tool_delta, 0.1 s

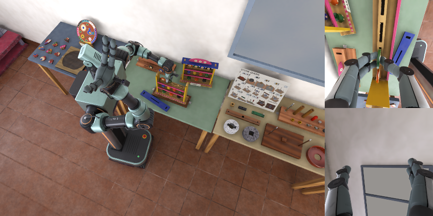R -187 466 362, 14 -93 -35, 38 -28 88, 126, tips 0 -75 146, 12 74 147, -12 74 147. L 20 1541 1025, 4 100 8, -41 9 -91, 0, tips 0 8 145, 12 -8 146, -12 -9 146. Base. Camera 2553, -2 90 44, 100 3 0

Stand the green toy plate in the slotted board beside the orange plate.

R500500500i500500500m500500500 L501501507500500500499t500480489i500518491m500515493
